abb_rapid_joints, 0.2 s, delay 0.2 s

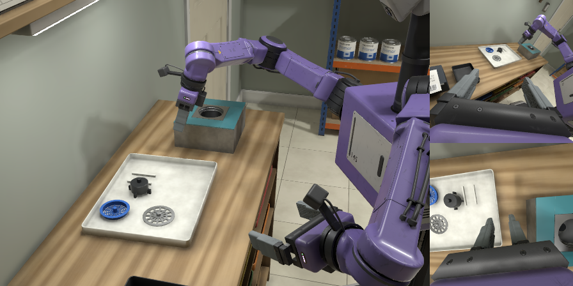R joints 115 58 82 99 53 114 23, 554 -303 133, 27 -10 -96, -36 -93 0, 33. L joints 154 4 -46 89 128 -139 121, 497 349 273, 31 -88 -37, -92 -38 13, 94. Torso joints 570. Base. Camera 749 937 793, -20 -84 -50, -97 23 0
T_ROB_R: MoveAbsJ [115.1,57.9,82.5,98.6,52.7,114.3,22.9], vmax, fine, tool0;
T_ROB_R: g_MoveTo 32.9;
T_ROB_L: MoveAbsJ [153.9,4.3,-46.0,88.6,128.1,-139.2,120.8], vmax, fine, tool0;
T_ROB_L: g_MoveTo 94.0;
Set_torso [570.0];
Set_base [0.0,0.0,0.0];

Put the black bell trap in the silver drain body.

T_ROB_R: MoveAbsJ [109.9,41.4,84.2,89.2,48.4,103.3,32.3], vmax, fine, tool0;
T_ROB_L: MoveAbsJ [153.9,4.4,-46.0,88.5,128.1,-139.2,120.9], vmax, fine, tool0;
Set_base [0.3,0.0,0.0];
